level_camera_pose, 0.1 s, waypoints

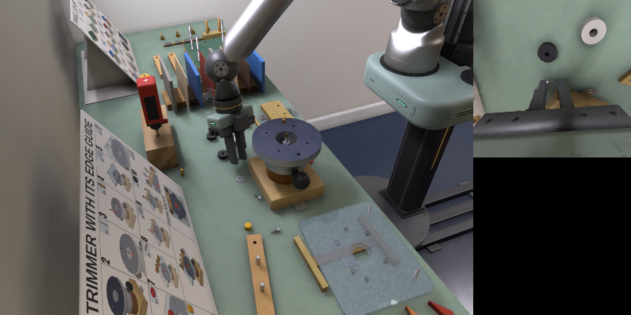R -25 612 702, 12 94 -32, 71 14 69, 19. Base. Camera 641, -3 66 75, 100 5 0
R494653425512594468571514569019 B500500500

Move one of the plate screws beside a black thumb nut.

R492653425510596474554516582000
